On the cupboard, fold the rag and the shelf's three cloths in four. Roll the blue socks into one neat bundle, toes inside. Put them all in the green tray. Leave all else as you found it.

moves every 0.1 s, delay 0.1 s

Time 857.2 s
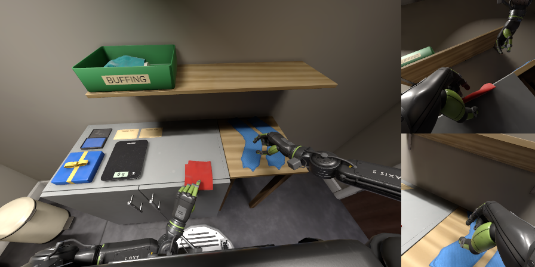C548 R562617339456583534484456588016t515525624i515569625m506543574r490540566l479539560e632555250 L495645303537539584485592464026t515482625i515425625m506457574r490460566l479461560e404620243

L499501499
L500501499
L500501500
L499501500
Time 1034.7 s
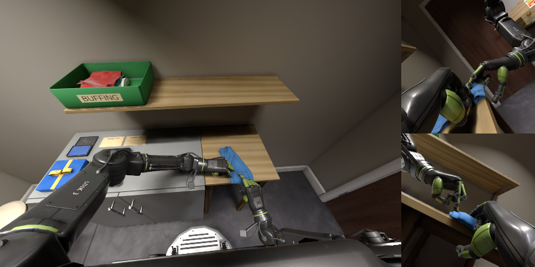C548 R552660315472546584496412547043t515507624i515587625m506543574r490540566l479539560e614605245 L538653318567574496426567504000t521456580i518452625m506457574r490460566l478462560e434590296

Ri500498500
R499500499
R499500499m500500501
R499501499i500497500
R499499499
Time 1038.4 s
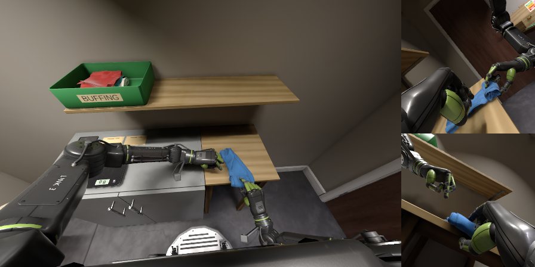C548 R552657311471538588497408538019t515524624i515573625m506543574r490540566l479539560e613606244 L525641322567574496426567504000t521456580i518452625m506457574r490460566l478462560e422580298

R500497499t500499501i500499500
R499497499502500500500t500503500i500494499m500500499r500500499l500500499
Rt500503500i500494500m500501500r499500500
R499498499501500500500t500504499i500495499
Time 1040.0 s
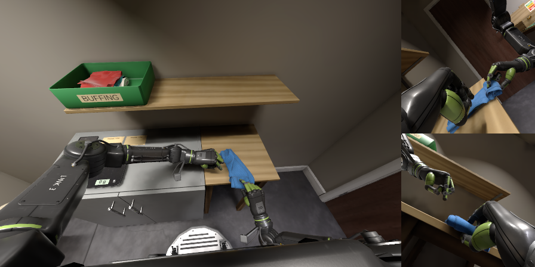C548 R552656311471534590497406534006t515533624i515563625m506544566r490541559l479540554e613607244 L525641322567574496426567504000t521456580i518452625m506457574r490460566l478462560e422580298

Rt500503500i500495499m500499503r500500502l500500502
R499496500t500508498i501491498m500500501r500500501l500500501
R499495500t501510497i502489497m500501498r499501498l500501499
Rt501509497i502489497m500500497l501501498
Rm500500497r500501497l501501498
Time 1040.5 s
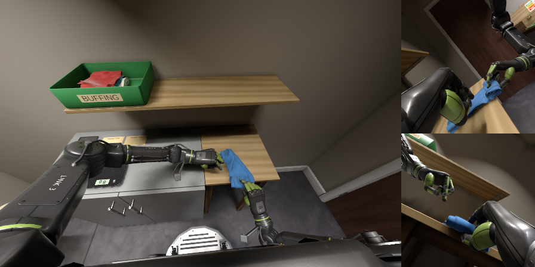C548 R552655312471534590497406534001t515536623i516561625m506544568r490541560l478540555e613606244 L525641322567574496426567504000t521456580i518452625m506457574r490460566l478462560e422580298

Rm500500497l500501498
Rr500501498
Rm500501498l500500499
Rl500500499
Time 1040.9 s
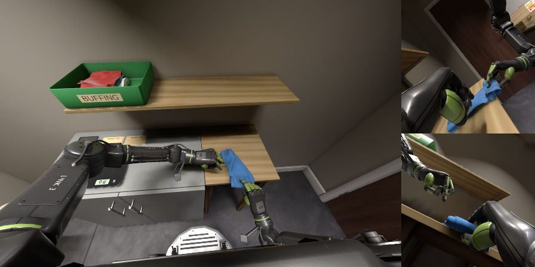C548 R552655311471534590497406534001t516537623i516561625m506544564r490543557l478542552e613606244 L525641322567574496426567504000t521456580i518452625m506457574r490460566l478462560e422580298

Rr500501499
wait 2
R499498499499500500500
R499496499497500500500
R500494499494500499500
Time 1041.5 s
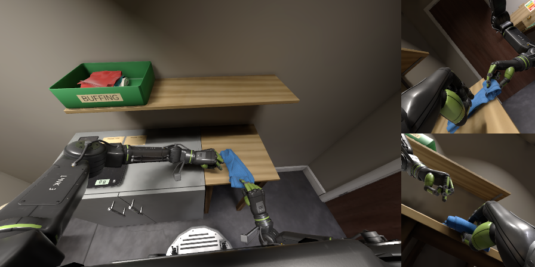C548 R552655311471535589497407536001t516537623i516561625m506545563r490543556l478542551e613606244 L525641322567574496426567504000t521456580i518452625m506457574r490460566l478462560e422580298

R500493499493500499500
R499493499492500499500i501490497
R499493499490500499500
R499493500489500499500
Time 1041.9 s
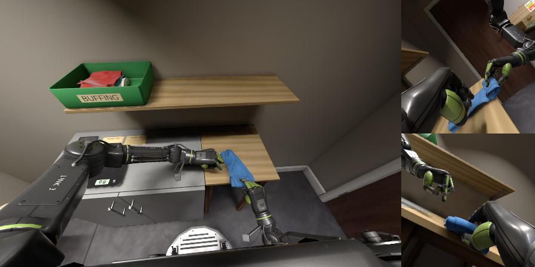C548 R552653311472546584496412547001t516536623i516560625m507545563r490543556l478542551e617602243 L525641322567574496426567504000t521456580i518452625m506457574r490460566l478462560e422580298

R499494501489500499500
R499494501489500499500
R499493501488499499500t501508498
R499493502486499498500
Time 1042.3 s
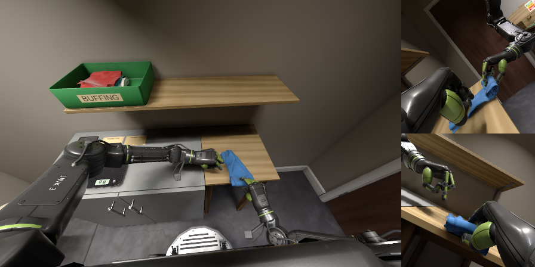C548 R552652312473560575495421561001t516536623i516560625m507545562r490543556l478542551e622595244 L525641322567574496426567504000t521456580i518452625m506457574r490460566l478462560e422580298

R499494503485499498500
R499494504485499498500i502490497
R499493504484498498500
R499494504483498498500t501509497
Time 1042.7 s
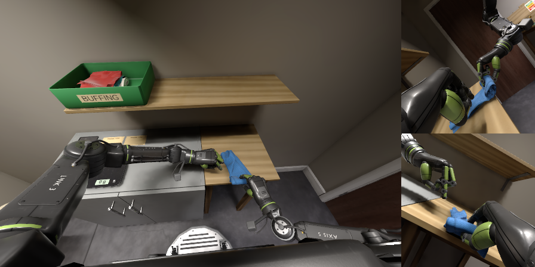C548 R552650313474577558492438578001t516536624i516559625m507545562r490543556l478542551e626588246 L525641322567574496426567504000t521456580i518452625m506457574r490460566l478462560e422580298

R499494505483499498500
R499495505483499498500
R499495504483498498500
R499496504484498498500
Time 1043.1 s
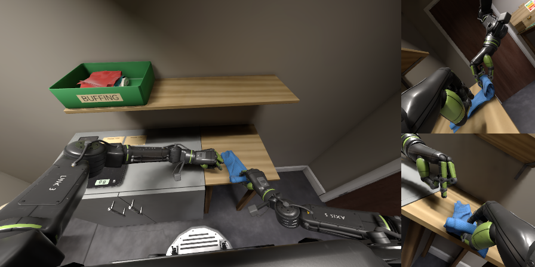C548 R552649315475590536488461591001t516536624i516559625m507545562r490543556l478542551e629580249 L525641322567574496426567504000t521456580i518452625m506457574r490460566l478462560e421580298

R499497504484499498500
R499497504484499497500
R499497504485499497500
R499498504485499498500
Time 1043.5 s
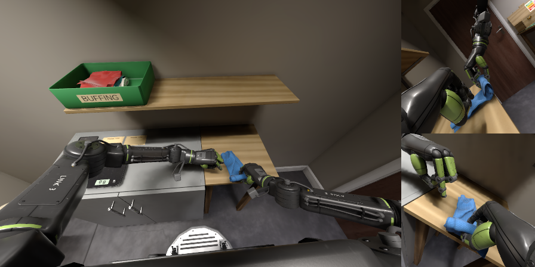C548 R551648316478597512485484598001t516535624i516559625m507545562r490543556l478542551e630576255 L525641322567574496426567504000t521456580i518452625m506457574r490460566l478462560e421580298

R499500503485499498500
R499500504484499497500
R499500504483498497500
R498500504483498497500
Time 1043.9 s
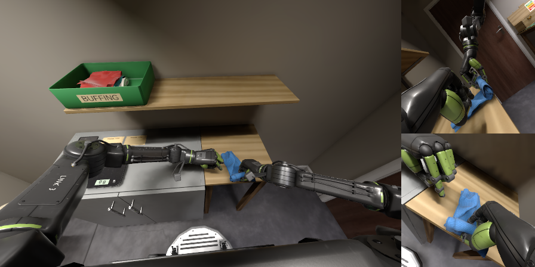C548 R551648317481598489483508598001t516535624i516559625m507545562r490543556l478542551e629575261 L525641322567574496426567504000t521456580i518452625m506457574r490460566l478462560e421580298

R498500504483498496500
R498500504483498496500e489501524
R498500504483499496500
R498501505483499496500
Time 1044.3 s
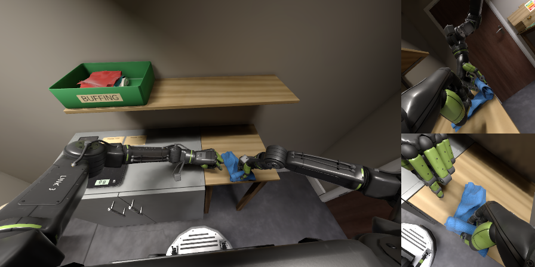C548 R551649318487592463482534592001t516535624i516558625m507545562r490543556l478542551e625576270 L525641322567574496426567504000t521456580i518452625m506457574r490460566l478462560e421580297

R498501504484498496500
R498501504485498496500
R499501503485498496500
R499501503486498496500
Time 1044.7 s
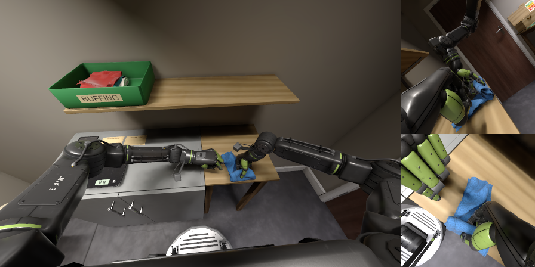C548 R551649319492583444482554582001t516535624i516558625m507545562r490543556l478542551e618578280 L525641321567574496426567504000t521456580i518452625m506457574r490460566l478462560e421580297

R498501503487499497500
R498501502488499497500
R499501501490499497500
R499501501492499497500
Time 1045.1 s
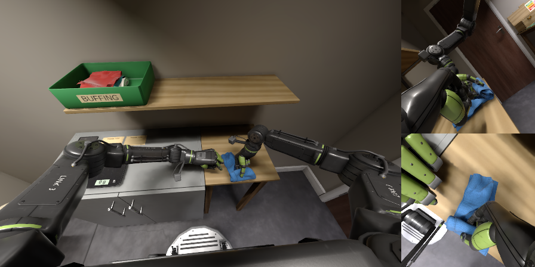C548 R551649320497568427483572567001t515535624i516558625m507545562r490543556l478542551e611581287 L525641321567574496426567504000t521456580i518452625m506457574r490460566l478462560e421580297

R499500501494499498500
R499500501496499499500
R499500500497500499500
R499499499
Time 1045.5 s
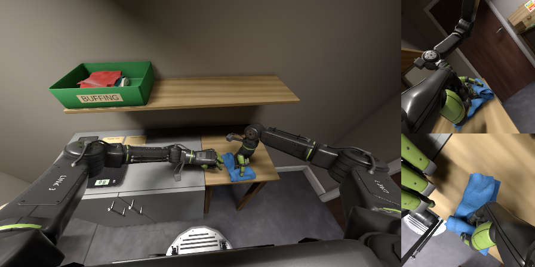C548 R551650321500561421484578561001t515535624i516558625m507545562r490543556l478542551e607582290 L525641321567574496426567504000t521456580i518452625m506457574r490460566l478462560e422580297

hold
hold
L503499498
L506498496
L511498495
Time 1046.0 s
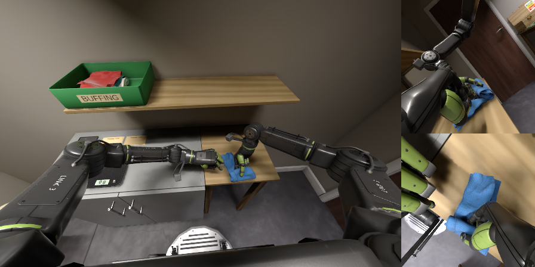C548 R550650321500561421484578560001t515535624i516558625m507545562r490543556l478542551e607582291 L526641321567574496426567504000t521456580i518452625m506457574r490460566l478462560e422580297

L514498494
L516498493
L516497493
L513497494
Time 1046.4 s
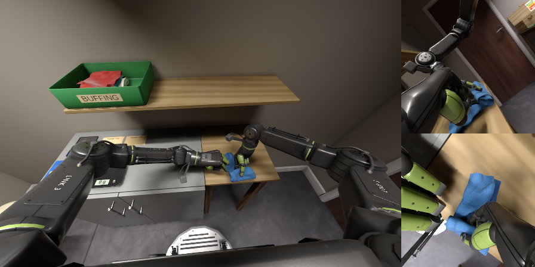C548 R550650321500561421484578560001t515535624i516558625m507545562r490543556l478542551e607582291 L532641319567574496426567504000t521456580i518452625m506457574r490460566l478462560e425582298

L510498495
L506499498
L503501500
L502502500
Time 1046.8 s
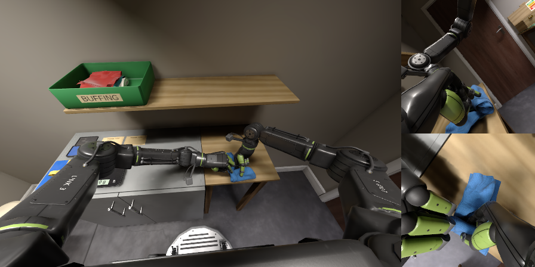C548 R550650321500561421484578560001t515535624i516558625m507545562r490543556l478542551e606582291 L537641318567574496426567504000t521456580i518452625m506457574r490460566l478462560e428583298

L501504499
L501505500
L501505500
L500505500
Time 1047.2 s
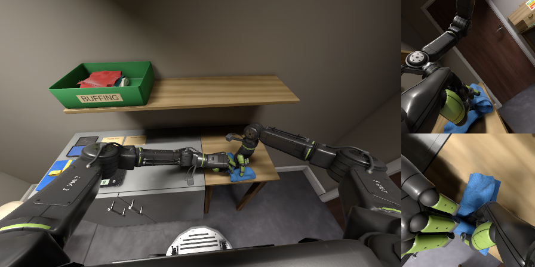C548 R550650321500561421484578560001t515535624i516558625m507545562r490543556l478542551e606582291 L538643318567574496426567504000t521456580i518452625m506457574r490460566l478462560e430584298

L499506500
L499507501
L499509501
L499509501
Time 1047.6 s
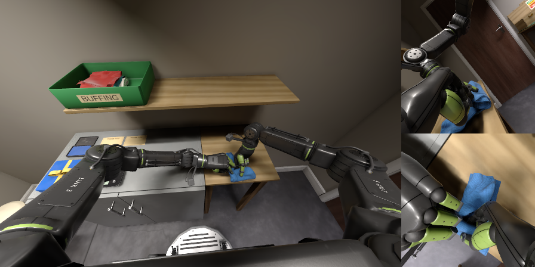C548 R550650321500561421484578560001t515535624i516558625m507545562r490543556l478542551e606582291 L538645319567574496426567504000t521456580i518452625m506457574r490460566l478462560e432586298

L499509502
Ri501491497 L499508502
L499505501
L499502500
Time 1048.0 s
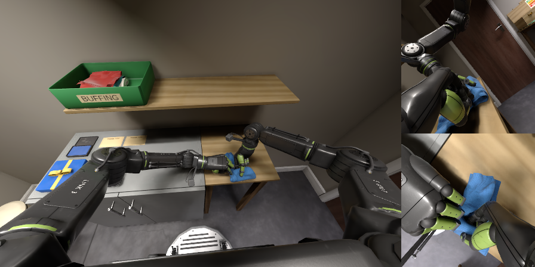C548 R550650321500561421484578560001t516535624i516558625m507545562r490543556l478542551e606582291 L538650320567574496426567504000t521456580i518452625m506457574r490460566l478462560e434589297

hold
hold
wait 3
L499500499
hold
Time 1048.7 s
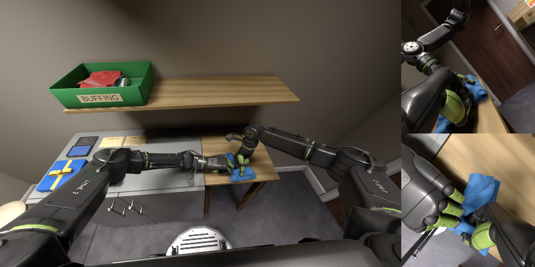C548 R550650321500561421484578560001t516535624i516558625m507545562r490543556l478542551e606582291 L538651320567574496426567504000t521456580i518452625m506457574r490460566l478462560e435589297

L500500499
L500500499
hold
L499500498i499500500
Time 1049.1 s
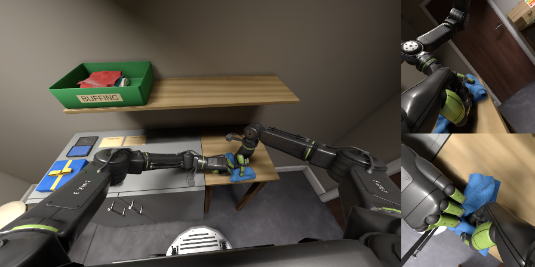C548 R550650321500561421484578560001t516535624i516558625m507545562r490543556l478542551e606582291 L538652320567574496426567504000t521456580i518452625m506457574r490460566l478462560e435589296

L499501498
hold
L499500499
hold
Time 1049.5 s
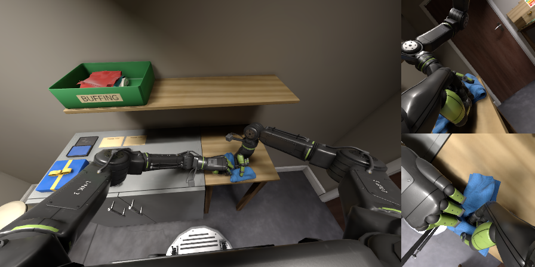C548 R550650321500561421484578560001t516535624i516558625m507545562r490543556l478542551e606582291 L538652320567574496426567504000t521456580i517452625m506457574r490460566l478462560e435590296

L500500499
L500500499
L499500499
L499500499
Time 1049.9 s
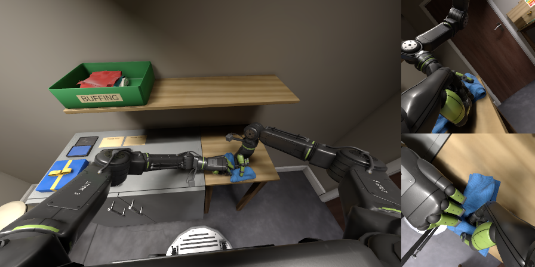C548 R550650321500561421484578560001t516535624i516558625m507545562r490543556l478542551e606582291 L538653320567574496426567504000t521456580i517452625m506457574r490460566l478462560e436590296

L499500499
L499500499
L499500499
hold
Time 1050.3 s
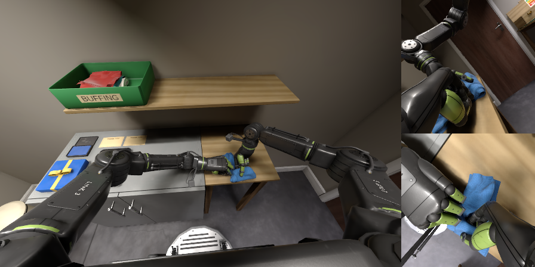C548 R550650321500561421484578560001t516535624i516558625m507545562r490543556l478542551e606582291 L538653320567574496426567504000t521456580i517452625m506457574r490460566l478462560e436591296

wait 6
R499498498
R499497497t500507498i501494498m500500502r500499502l500499501
R500496497t500499500i500501500m500497505r500499503l501499503
R500496497t500495501i499505501m500499511r500498508l501498507
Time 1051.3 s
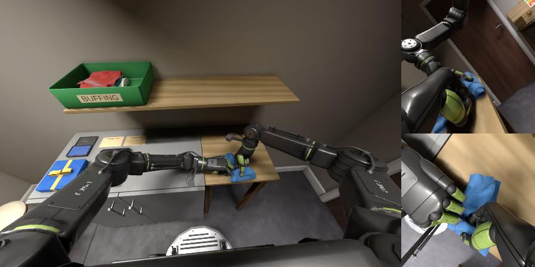C548 R550649320500561421484578560002t515535624i516558625m507545563r490543556l478541551e607582291 L538654320567574496426567504000t521456580i517452625m506457574r490460566l478462560e436591296

R499496497t500492500i499508500r500498507l501499504
R499496497t499492500i499507500
R499496497i499505500r500500502l500500502
R500496498t500496500i500504500r500500502
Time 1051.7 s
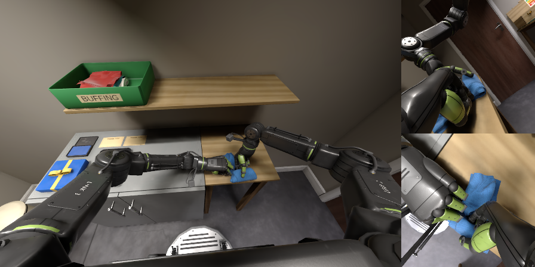C548 R550648319500561421484578560013t515527624i515567625m507544574r490541564l479540557e607581290 L538654320567574496426567504000t521456580i517452625m506457574r490460566l478462560e436591296

R500496498
R499497499l500500501
R499497501
R499498503
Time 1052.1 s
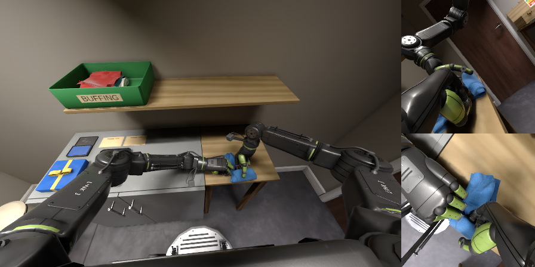C548 R551647319500561421484578560019t515524624i515571625m507544574r490541566l478539559e608581290 L538654320567574496426567504000t521456580i517452625m506457574r490460566l478462560e436591296

R499498505
R499498506
R499498506501500501500
R499498507
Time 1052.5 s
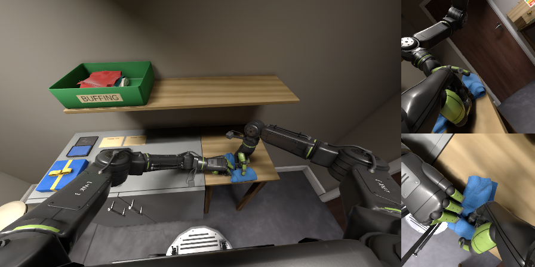C548 R551647322499561421484578560019t515523624i515571625m507544574r490541566l478539559e607581291 L538654320567574496426567504000t521456580i517452625m506457574r490460566l478462560e436591296

R499498507
R498498506501501500500
R499497506
R499497505501501501500
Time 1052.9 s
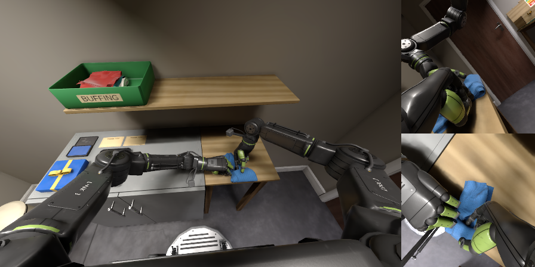C548 R550646325498562421484578561019t515523624i515571625m507544574r490541566l478539559e606581292 L538654320567574496426567504000t521456580i517452625m506457574r490460566l478462560e436591296

R500497503502501501500t500499500i500501500
R501496502503501501500
R501493502504501502500t500498500i500501500
R501491501506502503500i500501500
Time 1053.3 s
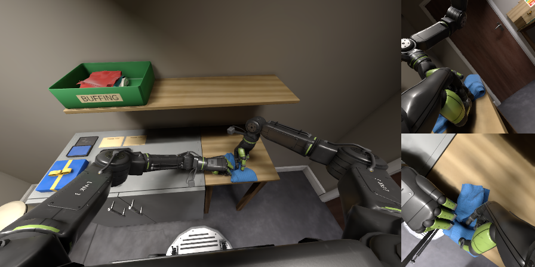C548 R551645327496564423483575564020t515523624i515571625m507544574r490541566l478539559e606580292 L538654320567574496426567504000t521456580i517452625m506457574r490460566l478462560e436591296

R501490500507502504500t500498500i500502500
R502490499508502504500
R502490499508502504500t500497500i500502500
R501492498508502504500
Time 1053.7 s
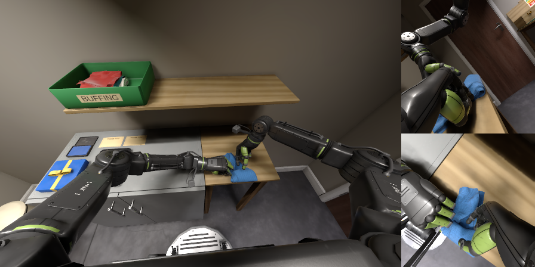C548 R551642328491571430482568571022t515521624i515573625m507544574r490541566l478539559e611578288 L538654320567574496426567504000t521456580i517452625m506457574r490460566l478462560e436591296

R501495497508502503500t500497500i499503500
R501495497509502503500
R501495497509501503500t500497500i500503500
R500496495509501503500
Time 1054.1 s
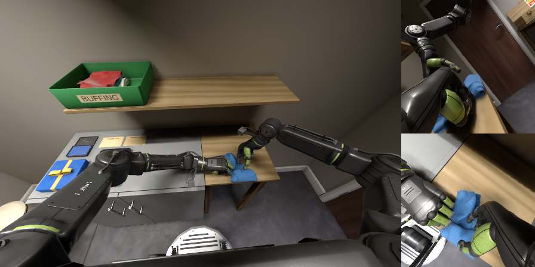C548 R552640328485579440481557580027t515518624i515576625m507544574r490541566l478539559e617577282 L538654320567574496426567504000t521456580i517452625m506457574r490460566l478462560e436591296

R500496495509501503500t500497500i500503500
R501496495509501503500i500502500
R501497494509501503500t500497500i500503500
R500496494510501503500
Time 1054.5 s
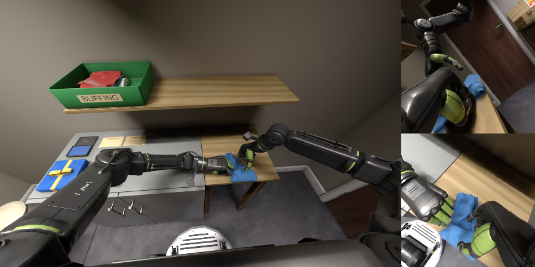C548 R552639326480586453479543588032t514515624i515579625m507544574r490541566l478539559e622575276 L538654320567574496426567504000t521456580i517452625m506457574r490460566l478462560e436591296

R500496494510501503500t500497500i500503500
R500496494510501503500
R500497493511501503500t501498500
R501497492511501503500
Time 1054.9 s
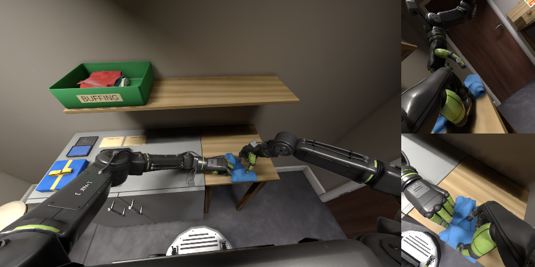C548 R553638325476592468479527594036t514512624i515582625m507544574r490541566l478539559e626572269 L538654320567574496426567504000t521456580i517452625m506457574r490460566l478462560e436591296

R501496491512502502500t500498500i500501500
R500496489514502502500t500499500
R500496487514501503500t500499500i500502500
R501496486515501504500t500499500i500501500
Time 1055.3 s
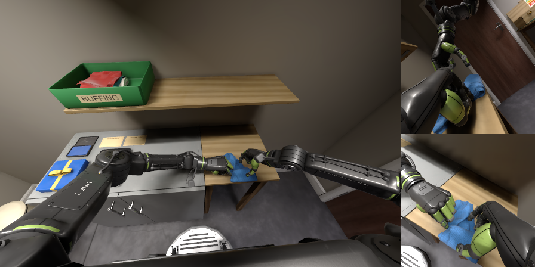C548 R553637323473595485481510598038t515510624i515583625m507544574r490541566l478539559e630569261 L538654320567574496426567504000t521456580i517452625m506457574r490460566l478462560e436591296

R501496486516501503500i500501500
R501496485516501503500t500499500
R500496485515501503500t500498500i500501500
R500497486514501502500i500501500
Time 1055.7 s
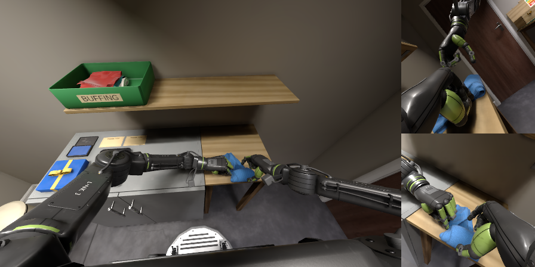C548 R554636317467594510483483597040t515509624i515584625m507544574r490541566l478539559e633564253 L538654320567574496426567504000t521456580i517452625m506457574r490460566l478462560e436591296

R500497488513501502500i500502500
R500497489512501502500
R500498491510501502500t500499500
R500498493507500502500
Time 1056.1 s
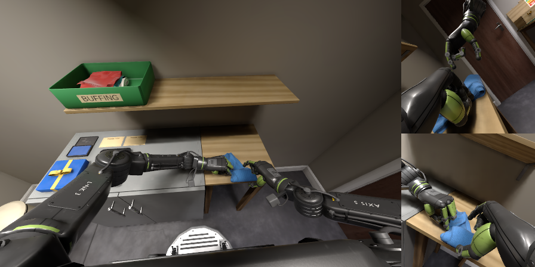C548 R554635313465589528485465592042t515508624i515586625m507544574r490541566l478539559e634562249 L538654320567574496426567504000t521456580i517452625m506457574r490460566l478462560e436591296

R499498495504500501500
hold
R499499499501500500500
hold
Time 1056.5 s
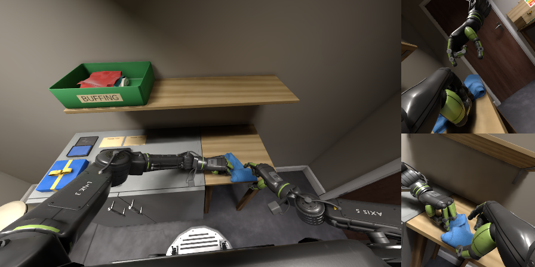C548 R554634312464587533486460590043t515507624i515586625m507544574r490541566l478539559e634562248 L538654320567574496426567504000t521456580i517452625m506457574r490460566l478462560e436591296

hold
R499501497502501500500t500498500i500502500
R499502495504501500500t500497500i500504500
R500504492507502500500i500503500
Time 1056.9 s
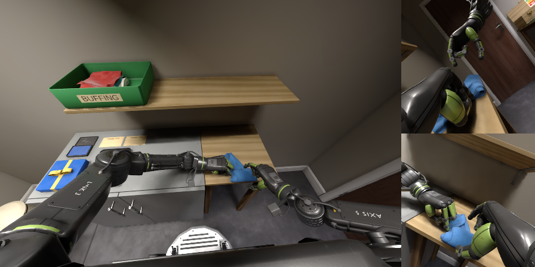C548 R554635311464587535486458590043t515507624i515587625m507544574r490541566l478539559e634563248 L538654320567574496426567504000t521456580i517452625m506457574r490460566l478462560e436591296

R500506490510503499500t499497500i500503500e497513501
R500508487513504500500t500497500e497518498
R500509488514504500500t500497500i500503500
R499510487514504500500
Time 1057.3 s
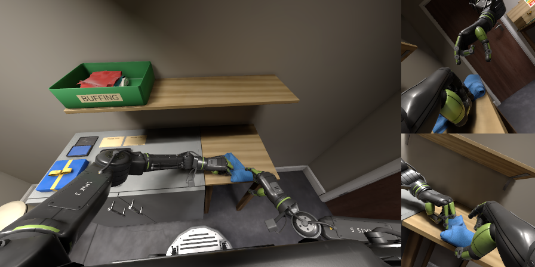C548 R555638307466579551490443582050t515503624i515591625m507544574r490541566l478539559e633568247 L538653320567574496426567504000t521456580i517452625m506457574r490460566l478462560e436591296

R499510488514503500500t500497500i500503500
R499510490512503500500
R499510494511503499500
R499509499509502499500
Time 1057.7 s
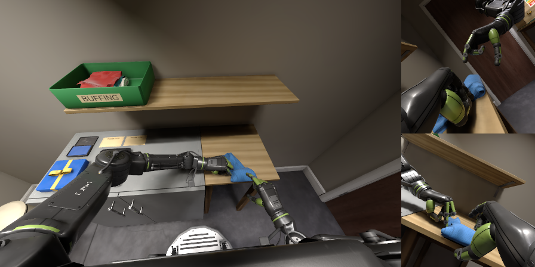C548 R555642304469569565494430571054t515500624i515594625m507544574r490541566l478539559e630579244 L538654320567574496426567504000t521456580i517452625m506457574r490460566l478462560e436591296

R499509502508502500500
R498509507507502500500
R498509510506501499500
R499507512504501499500
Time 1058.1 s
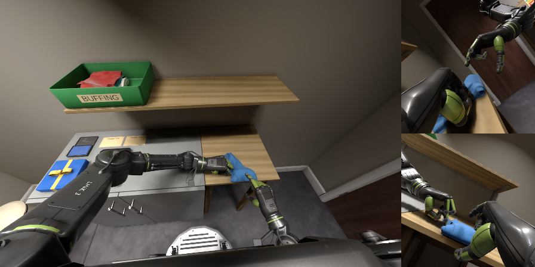C548 R555646306471559575495420560055t515499624i515595625m507544574r490541566l478539559e626588243 L538654320567574496426567504000t521456580i517452625m506457574r490460566l478462560e436591296

R498507512503501499500
R498506513
R498505514
R498504513
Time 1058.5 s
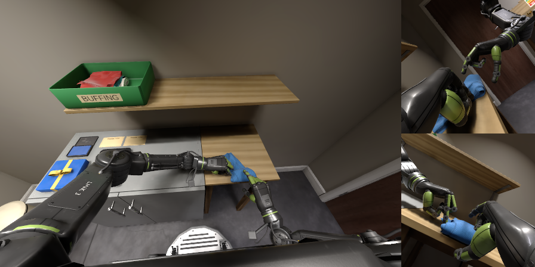C548 R555649312473556578495418557055t515499624i515595625m507544574r490541566l478539559e624593244 L538654320567574496426567504000t521456580i517452625m506457574r490460566l478462560e436591296

R498505510
R499506505
R499506501
R499507500
